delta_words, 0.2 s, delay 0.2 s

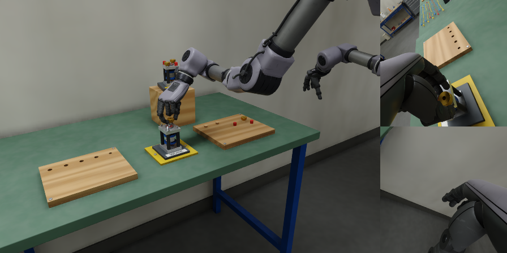R 570 420 1343, 20 97 11, -17 -7 98, 96, tips 15 -12 123, 26 105 124, 5 106 125, -16 106 122, -40 102 103. L -83 393 992, 0 100 2, 77 -1 64, 29, tips 15 -25 124, 22 -69 126, 5 -68 125, -11 -40 66, -27 -37 59. Base. Camera 1365, -1 40 92, 100 3 0

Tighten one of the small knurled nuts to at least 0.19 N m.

R right 0 tipaway 0t500500500i500500500r500500500 L up 2 near 1 tipnear 1 ccw 22 open 1t500500500i500501500m500499500r500500500l500500500
